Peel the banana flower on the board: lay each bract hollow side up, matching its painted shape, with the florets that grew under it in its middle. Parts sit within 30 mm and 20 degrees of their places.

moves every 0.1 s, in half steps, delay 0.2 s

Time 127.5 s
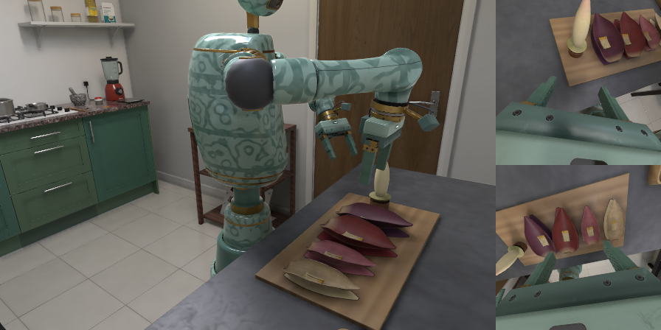C520 R564571423490599509436500423090e500516402 L578593524527576441409500459080e583543625

hold
hold
R497500499
hold
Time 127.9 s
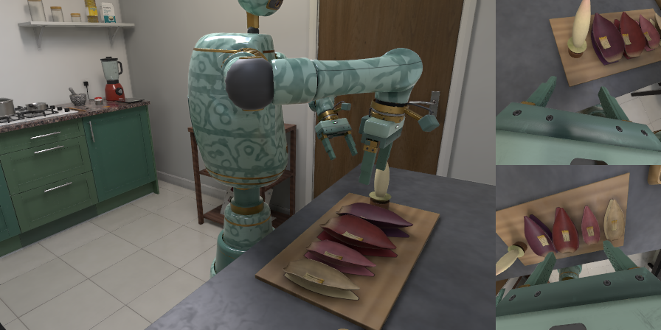C520 R564571423490599509436500423090e500516402 L578593524527576441409500459080e583543625

hold
hold
hold
hold
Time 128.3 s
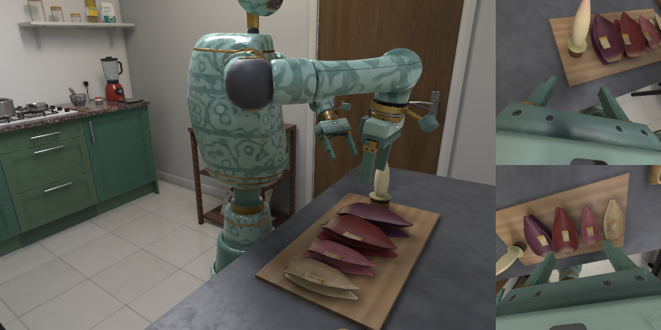C520 R563571423490599509436500423090e499516402 L578593524527576441409500459080e583543625

hold
hold
hold
hold
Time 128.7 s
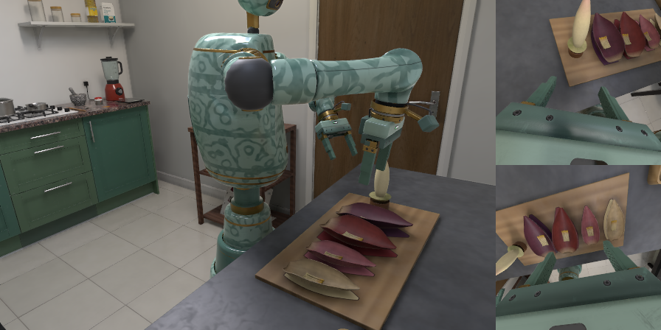C520 R563571423490599509436500423090e499516402 L578593524527576441409500459080e583543625

hold
hold
hold
hold
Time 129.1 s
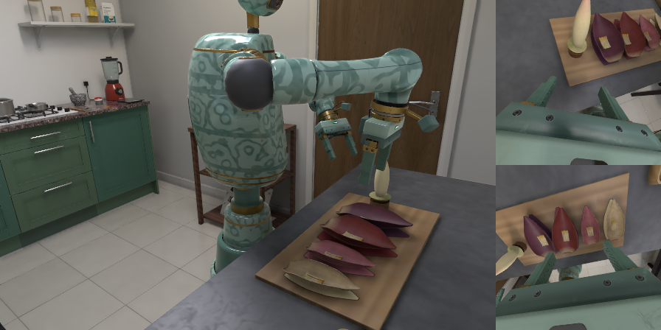C520 R563571423490599509436500423090e499516402 L578593524527576441409500459080e583543625

done
